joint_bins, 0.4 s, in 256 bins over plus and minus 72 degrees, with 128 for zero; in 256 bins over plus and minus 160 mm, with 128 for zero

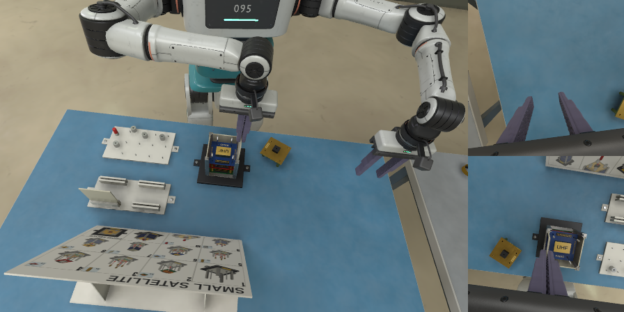R joints 104 16 -93 90 -76 91 86, 443 -23 1036, 0 0 -100, -20 -98 0, 2. L joints 104 45 -107 70 101 -87 11, 558 350 989, 0 0 -100, -20 -98 0, 52. Torso joints 387. Base. Camera 834 -138 1603, -50 13 -86, 12 99 8

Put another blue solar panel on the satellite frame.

120 128 122 131 120 120 130 0 128 128 128 128 128 128 128 103 128 128 128 128
